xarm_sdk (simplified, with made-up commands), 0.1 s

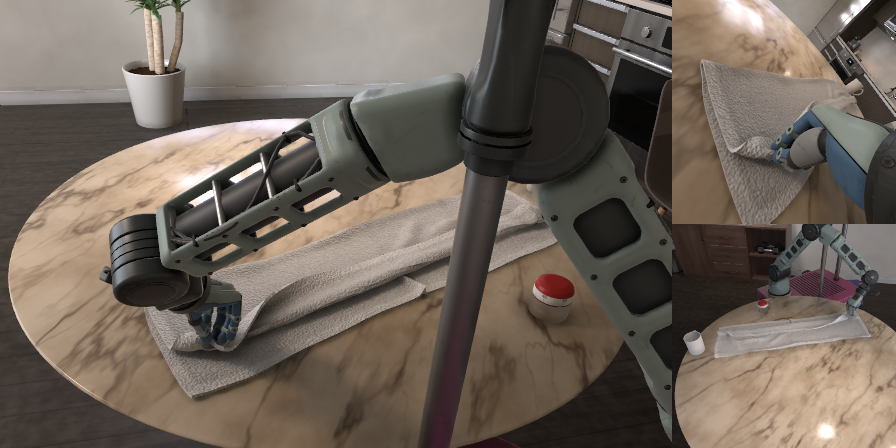R 161 581 783, 1 0 -100, 99 11 1, 0, tips 11 34 104, 19 41 105, 5 44 106, -11 38 102, -23 40 92. Camera -310 122 1337, 75 43 -50, 52 -85 5
arm.set_servo_cartesian([160.7, 580.5, 782.9, 179.5, 0.3, 96.4])
arm.set_gripper_position(0)
arm.move_thumb(10.8, 34.1, 104.5)
arm.move_index(18.8, 41.0, 105.2)
arm.move_middle(5.0, 44.1, 106.4)
arm.move_ring(-10.7, 38.4, 101.8)
arm.move_little(-23.5, 39.5, 92.1)

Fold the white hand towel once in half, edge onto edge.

arm.set_servo_cartesian([159.7, 578.9, 780.2, 179.5, 0.4, 96.2])
arm.move_thumb(17.6, 68.5, 84.5)
arm.move_index(14.9, 21.2, 94.5)
arm.move_middle(4.0, 31.0, 99.4)
arm.move_ring(-10.7, 38.2, 101.7)
arm.move_little(-23.4, 39.5, 92.1)
